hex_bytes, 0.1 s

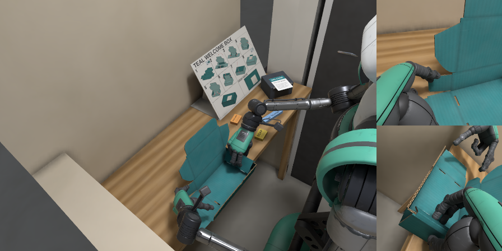R 102 867 654, -4 100 -1, -66 -4 -75, 24, tips 15 28 124, 24 67 124, 6 68 125, -10 41 61, -22 40 55. L -73 834 482, 42 78 47, 74 0 -67, 96, tips 15 12 123, 24 -104 125, 6 -106 125, -10 -40 66, -22 -39 59. Base. Camera 910, -9 70 71, 99 13 0

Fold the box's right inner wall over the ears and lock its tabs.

8008017F3800800800E658037F97F38008008008008008008008008008008008007F276E7C58037A78023157FF7BE7F57FF84A7F680084F800800800800800800800800800800
